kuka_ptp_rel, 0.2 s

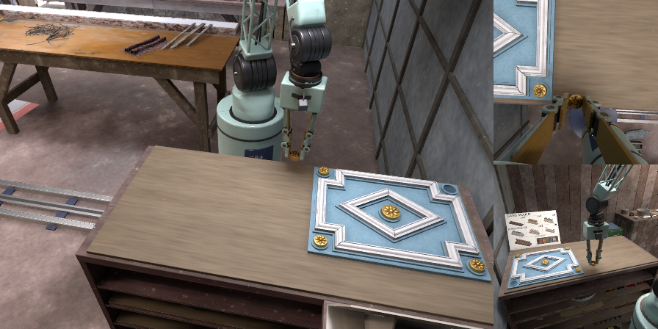R joints -3 7 141 -2 31 36, 441 18 93, 1 -1 -100, -52 -86 1, 33. Torso joints 24. Base. Camera 1277 -378 786, -74 21 -64, 26 96 1

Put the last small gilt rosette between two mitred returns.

PTP_REL {A1 -4.91, A2 1.19, A3 -2.94, A4 0.00, A5 1.82, A6 4.39}
GRIP(24.8)
